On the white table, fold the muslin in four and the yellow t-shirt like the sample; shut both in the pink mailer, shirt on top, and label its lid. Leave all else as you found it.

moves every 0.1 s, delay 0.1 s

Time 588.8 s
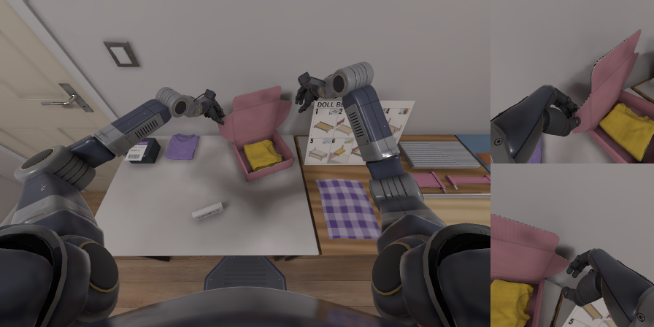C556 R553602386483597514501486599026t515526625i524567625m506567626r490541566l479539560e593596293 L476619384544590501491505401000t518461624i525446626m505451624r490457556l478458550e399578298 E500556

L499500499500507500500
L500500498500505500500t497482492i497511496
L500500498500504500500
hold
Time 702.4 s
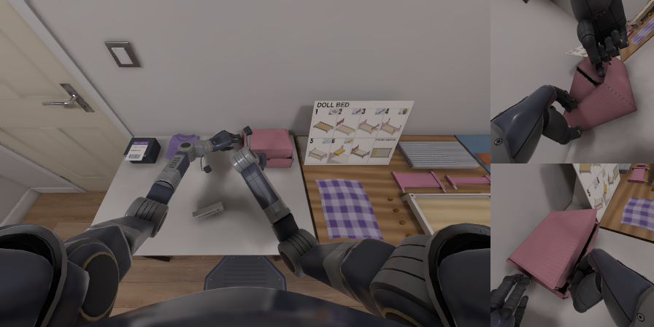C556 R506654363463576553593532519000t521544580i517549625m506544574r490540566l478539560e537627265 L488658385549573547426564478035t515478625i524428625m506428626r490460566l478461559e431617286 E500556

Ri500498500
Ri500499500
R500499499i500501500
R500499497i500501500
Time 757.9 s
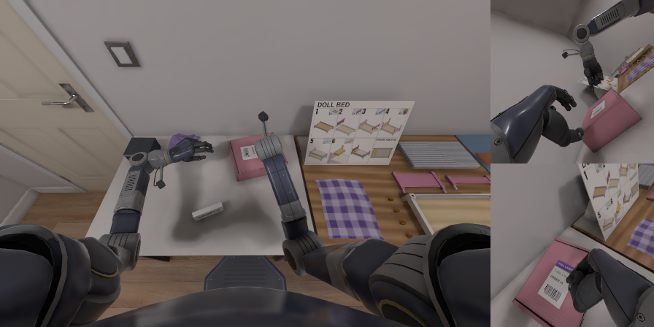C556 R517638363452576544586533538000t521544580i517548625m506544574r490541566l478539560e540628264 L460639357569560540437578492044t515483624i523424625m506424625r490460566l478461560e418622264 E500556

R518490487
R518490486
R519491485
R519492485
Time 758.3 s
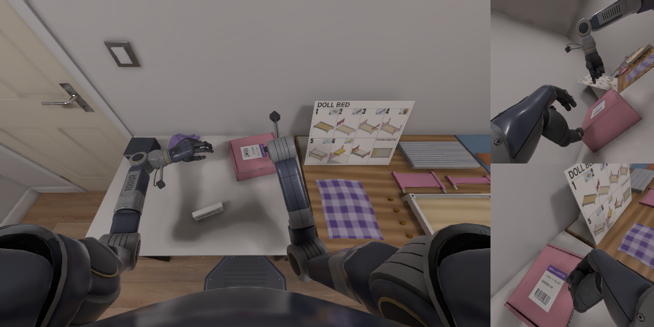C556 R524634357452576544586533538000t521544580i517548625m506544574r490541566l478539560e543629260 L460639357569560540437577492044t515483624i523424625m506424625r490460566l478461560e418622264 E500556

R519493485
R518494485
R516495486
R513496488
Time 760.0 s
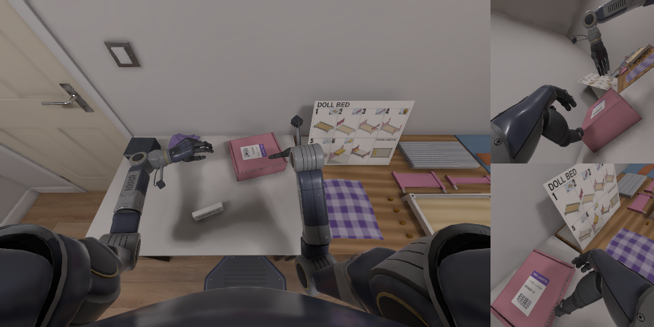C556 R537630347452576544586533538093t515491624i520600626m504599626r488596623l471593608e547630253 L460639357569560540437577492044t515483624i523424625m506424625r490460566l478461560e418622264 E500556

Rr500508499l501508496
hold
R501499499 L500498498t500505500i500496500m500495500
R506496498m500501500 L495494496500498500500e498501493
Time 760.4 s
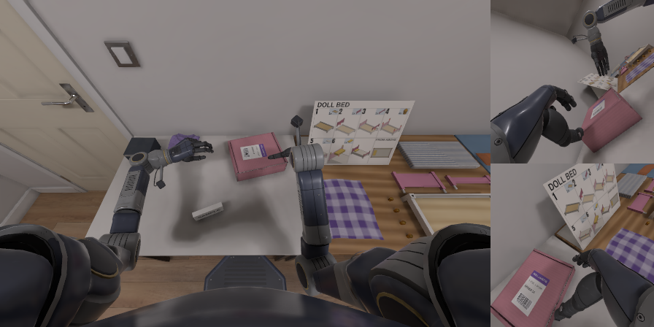C556 R537630347452576543586533538096t515488623i521606624m504606625r488607622l472604602e547630253 L460639357569560540437577492045t515483624i523423625m506423625r490460566l478461560e418622264 E500556

R512492497 L490489493500495500500i500496500e500504486
R516488496 L486484490500492500500t500508500i500491500m500492500e504506480
R520485496 L484481488500491500500t500504500i500496500m500496500
R521485496 L483480487501490500500t500511500i500490500m500490500
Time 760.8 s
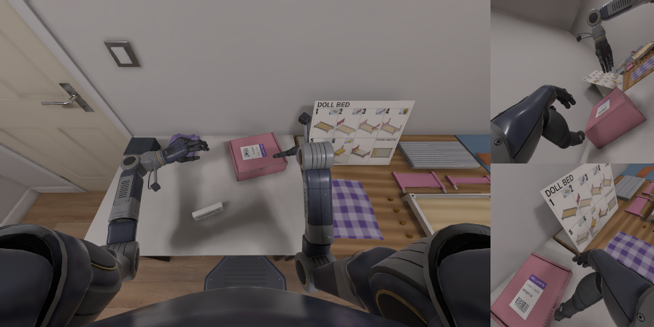C556 R542626346452576544586533538096t515488623i521606624m504606625r488607622l472605602e547630254 L455634355566560546438577486060t515490624i523415625m506415625r490460566l478461560e418624258 E500556

R521486497 L482480488500490500500t500504500i500497500m500497500
R521486497 L482480488500490500500t500511500i500490500m500490500
R520486496 L483481489500491500500t500504500i500496500m500496500
R517487497 L486484490500493500500t500511500i500489500m500489500
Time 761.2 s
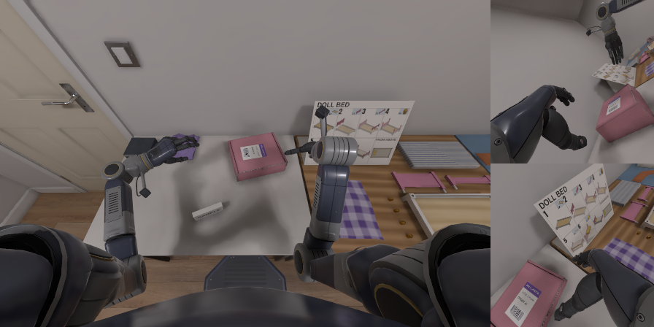C556 R551620345452576544586533538096t515488623i521606624m504606625r488607622l472605602e546630259 L446626350558560555441578477079t515500625i524406626m506407626r490460566l478461560e424627249 E500556

R513491497 L490488492500495500500t500511499i500489499m500488500
R507495498 L495493496500497500500
hold
hold
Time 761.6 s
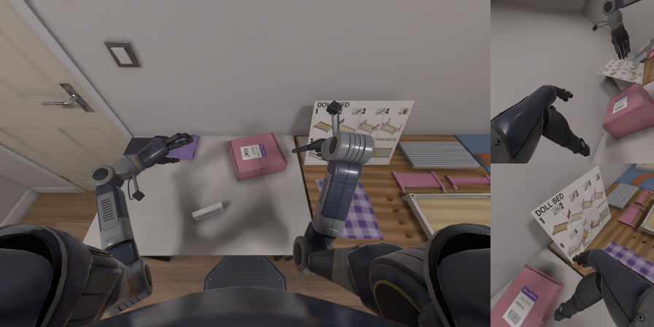C556 R555616345452576543586533538096t515488623i521606624m504606625r488607622l472605602e546629262 L442621348554560559443577473096t515511623i524395625m506394626r490460566l478461560e427628246 E500556

hold
hold
hold
L500499498
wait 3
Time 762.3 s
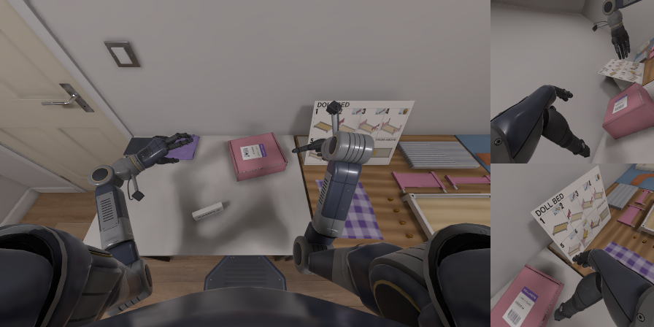C556 R555617345452576543586533538096t515488623i521606624m504606625r488607622l472605602e546629262 L442621348554560559443577473096t515512623i524395624m506394626r490460566l478461560e428628246 E500556

hold
hold
hold
hold
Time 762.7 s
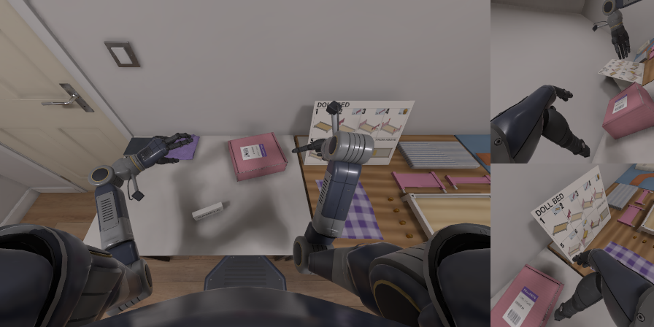C556 R555617345452576543586533538096t515488623i521606624m504606625r488607622l472605602e546629262 L442621348554560559443577473096t515512623i524395624m506394626r490460566l478461560e428628246 E500556

hold
hold
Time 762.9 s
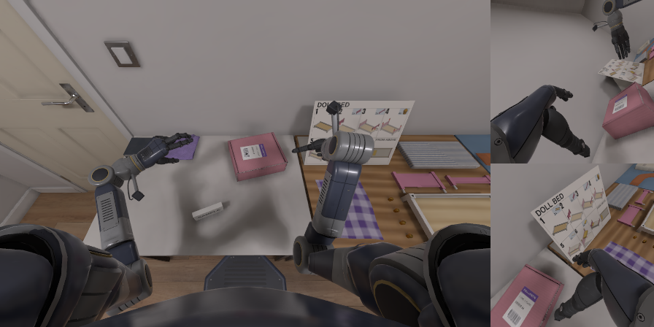C556 R555617345452576543586533538096t515488623i521606624m504606625r488607622l472605602e546629262 L442621348554560559443577473096t515512623i524395624m506394626r490460566l478461560e428628246 E500556

hold
hold
hold
hold
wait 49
done
